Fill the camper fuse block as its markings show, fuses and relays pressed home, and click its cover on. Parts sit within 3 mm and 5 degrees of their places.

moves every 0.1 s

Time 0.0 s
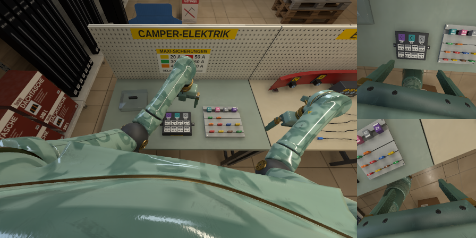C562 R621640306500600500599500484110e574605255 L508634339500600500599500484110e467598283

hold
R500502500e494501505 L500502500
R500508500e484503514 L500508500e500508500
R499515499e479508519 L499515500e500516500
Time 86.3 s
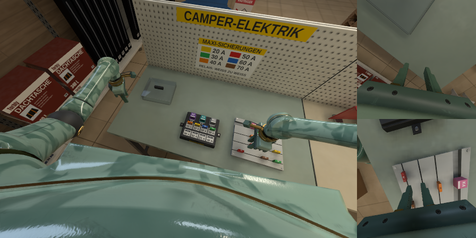C562 R593655292499600500530500595023e633553253 L427651361500600500521500402040e415591290

R545500475
R544499475
R540500477
R536501479
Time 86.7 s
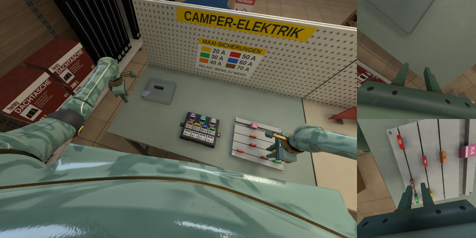C562 R612655281499600500530500595023e638549237 L427651361500600500521500402040e415591290

R530503483
R523504487
R516506492e500499498
R510508495e500499502
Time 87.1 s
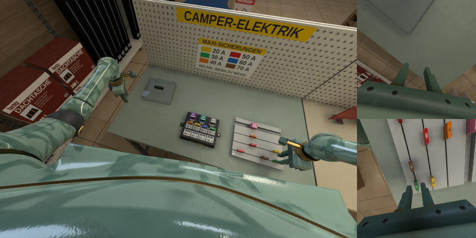C562 R623657276499600500530500595023e640548231 L427651361500600500521500402040e415591290

R504508497
R501506499
hold
hold
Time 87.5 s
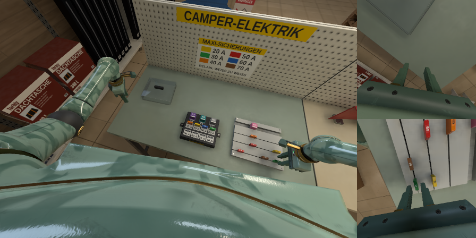C562 R624660275500600500530500595023e639548232 L427651361500600500521500402040e415591290

hold
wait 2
R498506500
R497512499500501499500
R498514499
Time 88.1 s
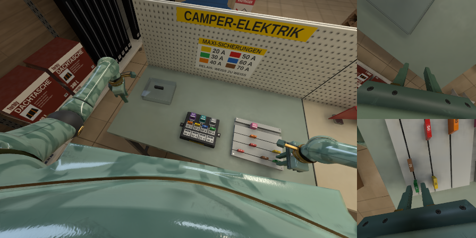C562 R623662275500600500531500595023e639549234 L427651361500600500521500402040e415591290

R500512499500500500500
R500509499
R500506500
R500502500
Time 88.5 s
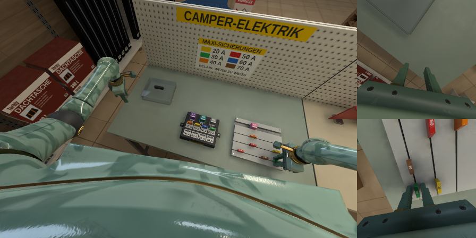C562 R623667275500600500531500595023e638552237 L427651361500600500521500402040e415591290

hold
R500499500500500500477
hold
hold
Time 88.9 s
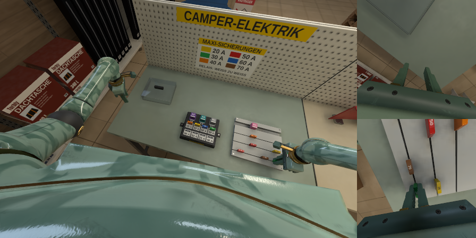C562 R623667275500600500531500595008e638552237 L427651361500600500521500402040e415591290

hold
R500499499
R500494499
R500488500
R498480500
